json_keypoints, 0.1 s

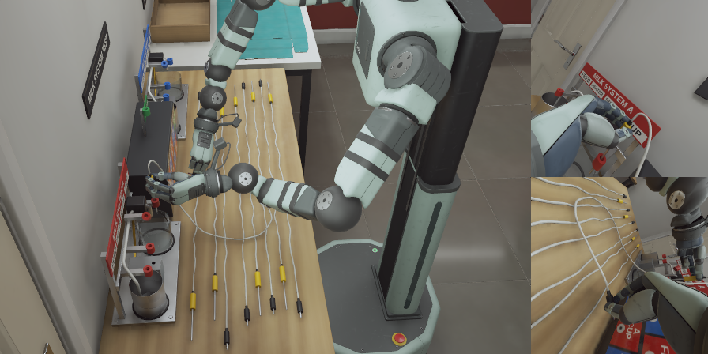R 535 24 49, 35 -1 -94, 1 100 0, 0, tips 18 32 104, 13 50 105, 6 38 53, -9 32 49. L 618 203 198, 89 -46 -1, -46 -89 -3, 6, tips 12 -31 104, 20 -49 105, 6 -50 105, -9 -35 49. Base. Camera 437 1113 1039, -6 -73 -68, -100 7 1
{"right": {"points": [493.1, 24.3, 161.4, 534.6, 13.6, 48.8, 534.9, 33.6, 48.8], "thumb": [17.8, 32.1, 103.9], "index": [13.0, 50.4, 105.5], "middle": [5.7, 37.8, 52.9], "ring": [-8.8, 32.1, 49.0]}, "left": {"points": [511.3, 257.7, 199.2, 612.3, 191.7, 197.3, 623.9, 214.4, 198.1], "thumb": [12.3, -31.2, 104.0], "index": [19.8, -49.2, 105.4], "middle": [5.9, -49.6, 104.9], "ring": [-8.7, -34.7, 49.0]}, "base": [0.0, 0.0, 0.000]}

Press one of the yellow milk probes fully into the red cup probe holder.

{"right": {"points": [493.4, 24.4, 161.3, 534.8, 13.8, 48.8, 535.1, 33.8, 48.7], "thumb": [17.4, 41.0, 100.6], "index": [14.2, 42.0, 103.0], "ring": [-8.8, 32.0, 49.0]}, "left": {"points": [510.0, 256.7, 192.2, 612.2, 193.0, 189.9, 621.4, 210.8, 190.5], "thumb": [19.4, -71.8, 76.2], "index": [15.6, -26.8, 93.8], "middle": [3.3, -28.7, 91.9], "ring": [-8.7, -35.6, 47.2]}, "base": [-0.2, 0.1, 0.000]}
